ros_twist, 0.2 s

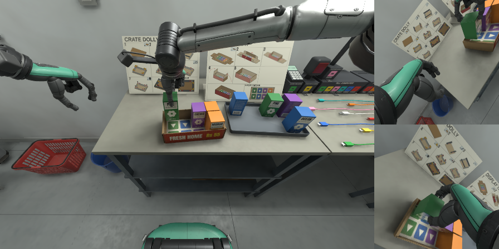R 550 61 162, 0 0 -100, 100 9 0, 55, tips 15 11 124, 24 81 125, 6 81 125, -10 42 56, -22 42 51. L 488 341 187, 0 0 -100, -90 44 0, 42, tips 15 -19 124, 24 -75 125, 7 -75 125, -10 -40 66, -21 -39 59. Base. Head 0 38. Camera 157 0 438, 67 0 -74, 0 -100 0

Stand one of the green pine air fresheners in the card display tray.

right_twist: {linear: {x: 0.003, y: 0.006, z: -0.109}, angular: {x: 0.00, y: 0.00, z: 0.00}}
right_gripper: {position: 0.040}
right_thumb: {thumb_x: 0.000, thumb_y: 0.000, thumb_z: 0.000}
right_index: {index_x: 0.000, index_y: 0.000, index_z: 0.000}
right_middle: {middle_x: 0.000, middle_y: 0.000, middle_z: 0.000}
right_ring: {ring_x: 0.000, ring_y: 0.000, ring_z: 0.000}
right_little: {little_x: 0.000, little_y: 0.000, little_z: 0.000}
left_twist: {linear: {x: 0.000, y: 0.000, z: 0.000}, angular: {x: 0.00, y: 0.00, z: 0.00}}
left_gripper: {position: 0.042}
left_thumb: {thumb_x: 0.000, thumb_y: 0.000, thumb_z: 0.000}
left_index: {index_x: 0.000, index_y: 0.000, index_z: 0.000}
left_middle: {middle_x: 0.000, middle_y: 0.000, middle_z: 0.000}
left_ring: {ring_x: 0.000, ring_y: 0.000, ring_z: 0.000}
left_little: {little_x: 0.000, little_y: 0.000, little_z: 0.000}
cmd_vel: {linear: {x: 0.000, y: 0.000}, angular: {z: 0.00}}
head: {pan: 0.00, tilt: 0.00}
